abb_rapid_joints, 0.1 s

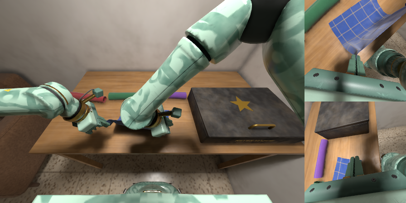R joints 129 -11 -126 114 133 -98 41, 373 -73 142, 26 -56 -78, -96 -20 -17, 2. L joints 113 66 -115 142 96 -70 -140, 372 195 141, 19 -27 -94, -84 -54 -1, 2. Torso joints 279. Base. Head 0 50. Camera 168 0 529, 64 0 -77, 0 -100 0
T_ROB_R: MoveAbsJ [129.2,-11.1,-125.8,113.5,132.7,-97.6,40.8], vmax, fine, tool0;
T_ROB_R: g_MoveTo 1.7;
T_ROB_L: MoveAbsJ [113.3,66.1,-114.6,141.6,95.6,-70.5,-140.1], vmax, fine, tool0;
T_ROB_L: g_MoveTo 1.8;
Set_torso [278.5];
Set_base [0.0,0.0,0.0];
Set_head [-0.1,50.0];

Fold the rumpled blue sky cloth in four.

T_ROB_R: MoveAbsJ [128.9,-10.7,-125.8,113.3,132.4,-98.0,40.7], vmax, fine, tool0;
T_ROB_R: g_MoveTo 0.0;
T_ROB_L: MoveAbsJ [113.2,65.6,-114.5,140.8,96.0,-70.3,-140.7], vmax, fine, tool0;
T_ROB_L: g_MoveTo 1.4;
Set_base [0.1,0.0,0.0];
Set_head [-0.2,50.0];
